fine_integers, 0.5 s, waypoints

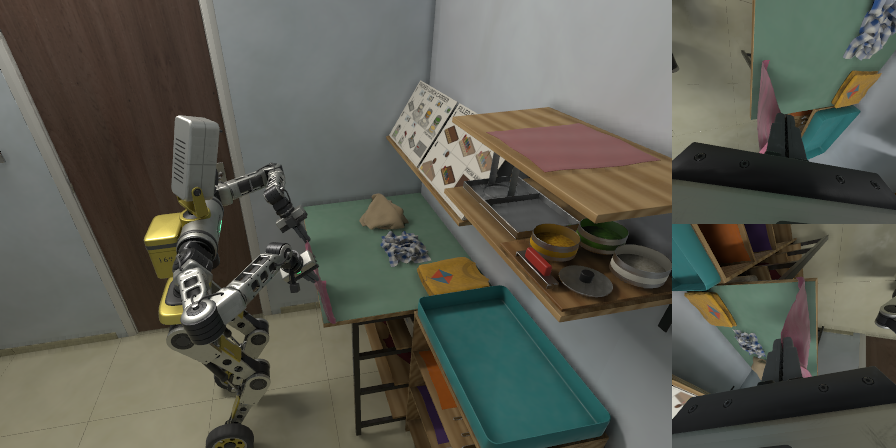R 412 -219 1004, 47 34 -82, -87 0 -50, 2. L 411 17 1004, 47 -28 -84, 87 -1 49, 1. Base. Camera 359 -1208 1826, 12 84 -53, 99 -17 -5
41151,-21921,100369,-18718,17095,-1637,188,41074,1681,100420,18958,17479,2263,150,0,0,0

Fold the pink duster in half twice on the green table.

39415,-22745,102833,-19526,18689,765,149,39434,950,102894,19927,19081,-90,133,19,0,0
